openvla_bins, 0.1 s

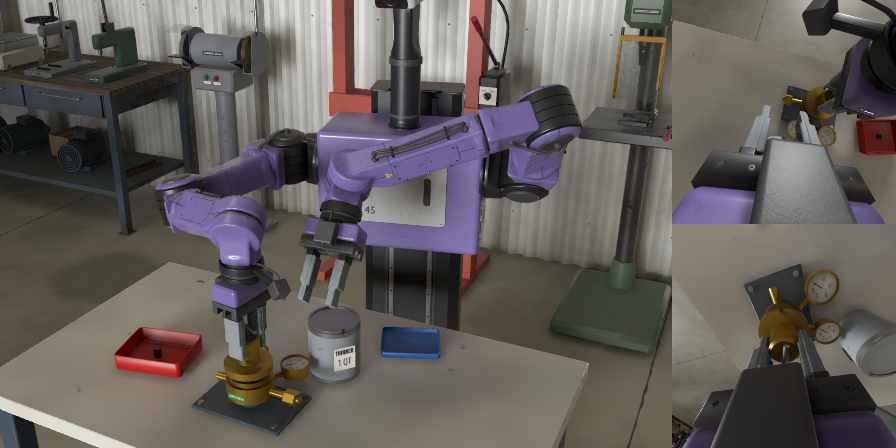R -142 194 1280, 2 92 40, 56 -34 76, 39. L -28 116 1274, -25 94 -23, -91 -15 38, 38. Base. Camera 1607, -2 -92 -39

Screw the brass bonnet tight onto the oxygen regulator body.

128 128 128 128 128 128 78 128 128 128 128 128 128 102 128 128 128
